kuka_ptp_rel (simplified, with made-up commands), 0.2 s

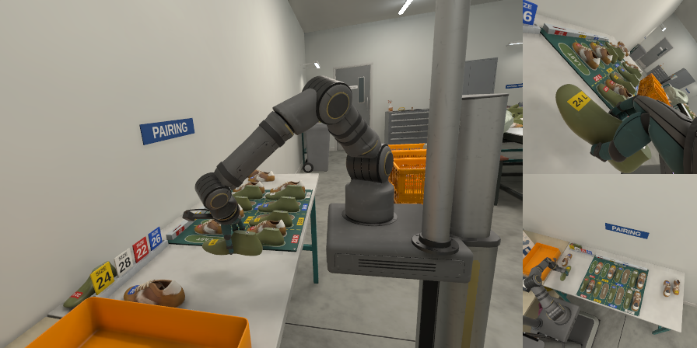R joints -61 41 -29 94 -12 72 130, 417 172 110, 0 0 -100, 1 -100 0, 40, tips 13 12 104, 18 65 105, 3 65 105. Torso joints 587. Base. Camera 150 776 464, 27 -93 -24, -96 -25 -9

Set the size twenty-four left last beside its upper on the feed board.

PTP_REL {A1 4.46, A2 -0.15, A3 -1.67, A4 0.62, A5 -1.34, A6 -3.04, A7 -4.56}
GRIP(25.6)
